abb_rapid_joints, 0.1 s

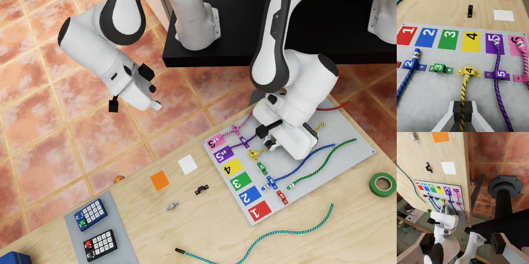R joints -5 -11 -6 141 39 56 22, 517 -363 1019, 11 53 -84, -82 -44 -38, 80. L joints 90 48 -50 114 124 28 79, 571 -50 845, 46 -50 -73, -74 -67 0, 5. Camera 1003 -4 1793, -43 -24 -87, -13 97 -21
T_ROB_R: MoveAbsJ [-4.8,-10.8,-5.5,141.2,39.3,55.9,22.2], vmax, fine, tool0;
T_ROB_R: g_MoveTo 80.0;
T_ROB_L: MoveAbsJ [89.8,48.0,-50.3,114.1,124.4,28.2,79.4], vmax, fine, tool0;
T_ROB_L: g_MoveTo 4.7;

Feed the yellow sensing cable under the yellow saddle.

T_ROB_L: MoveAbsJ [88.7,49.3,-49.2,111.2,123.2,27.3,81.4], vmax, fine, tool0;
T_ROB_L: g_MoveTo 0.0;
